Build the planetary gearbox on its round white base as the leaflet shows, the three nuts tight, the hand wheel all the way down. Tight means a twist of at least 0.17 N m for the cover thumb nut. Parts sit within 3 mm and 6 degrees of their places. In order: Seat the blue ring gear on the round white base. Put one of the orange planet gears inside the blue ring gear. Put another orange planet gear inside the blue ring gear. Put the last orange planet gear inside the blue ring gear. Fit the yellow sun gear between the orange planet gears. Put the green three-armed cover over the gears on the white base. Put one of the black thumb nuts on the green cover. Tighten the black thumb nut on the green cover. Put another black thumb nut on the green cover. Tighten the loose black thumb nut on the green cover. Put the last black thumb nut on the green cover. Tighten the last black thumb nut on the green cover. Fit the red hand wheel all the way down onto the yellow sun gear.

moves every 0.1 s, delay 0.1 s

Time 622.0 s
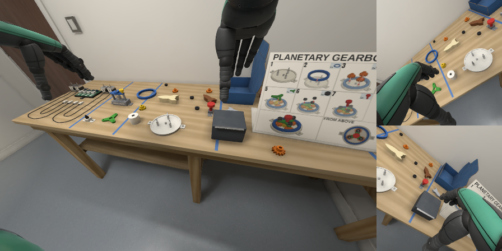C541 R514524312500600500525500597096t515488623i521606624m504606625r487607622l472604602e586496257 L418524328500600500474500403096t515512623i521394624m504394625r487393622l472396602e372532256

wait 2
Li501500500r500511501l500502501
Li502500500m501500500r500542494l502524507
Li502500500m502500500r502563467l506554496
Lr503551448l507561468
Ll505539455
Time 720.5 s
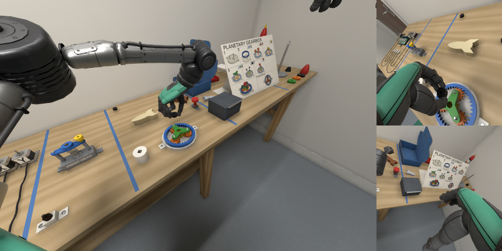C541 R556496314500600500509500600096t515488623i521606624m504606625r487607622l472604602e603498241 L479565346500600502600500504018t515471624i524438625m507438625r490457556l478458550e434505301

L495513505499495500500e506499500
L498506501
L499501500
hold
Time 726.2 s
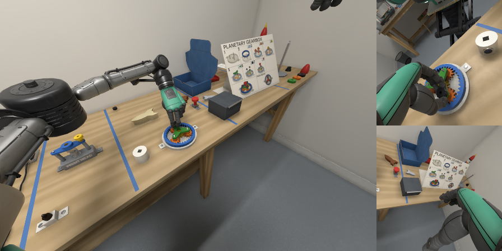C541 R556495314500600500509500600096t515488623i521606624m504606625r487607622l472604602e603498241 L477577348501600500455500589017t515470624i524439625m507438625r490457556l478458550e425527304

Lt500483495i498509497m499508497
L500500500500498501500t500492498i499504499m500504499
L499500501500495501500t500501500i499500500m500500501
L499500501501486501500t500501500i500499500m500499500
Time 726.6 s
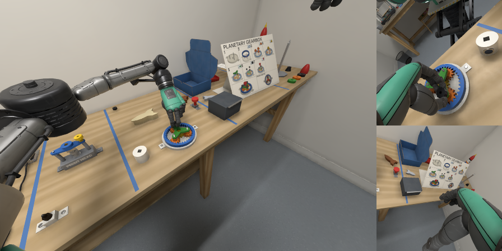C541 R556495314500600500509500600096t515488623i521606624m504606625r487607622l472604602e603498241 L477577348501600500453500588018t514471624i525439625m506438625r490457556l478458550e424527304

L499500500501473501500t500502500i500498500m500499500e473497492
L498500500501460500500t500502500i500498500m500498499
L498500500501451500500t500503500i500497500m500497500e453496479
L499499500501447499500t501504500i499493499m500494499r500500503l500501501
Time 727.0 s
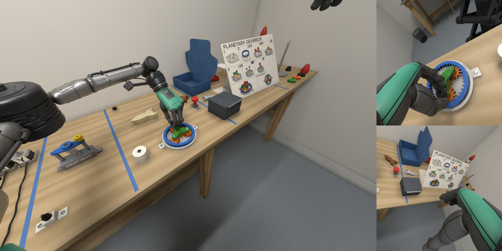C541 R556495314500600500509500600096t515488623i521606624m504606625r487607622l472604602e603498241 L477577348499600501420499560023t514473624i525436626m507434625r490457556l478458550e414526300

L500499499501446499500i499493499r500502506l500502505e456493472
L500500499500447499500i499496500m500497500r500501504l500502504
L500499499501450499500r500502505l501501506
L501498499501453499500i500501500r500502503
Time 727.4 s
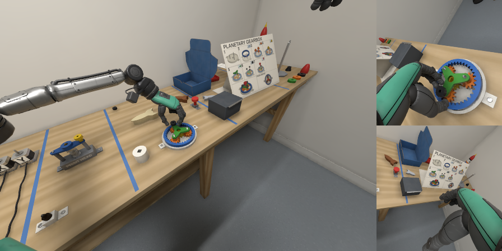C541 R556495314500600500509500600096t515488623i521606624m504606625r487607622l472604602e603498241 L476577349499600500401499487032t515476624i524429625m507429625r490458561l478460555e396523290

L501498498501455499500i500501500m500501500r500502503l500500504e487489486
L501499499501456499500r500500502l500500502
L501499499500457500500r500500502
L501499500500457500500
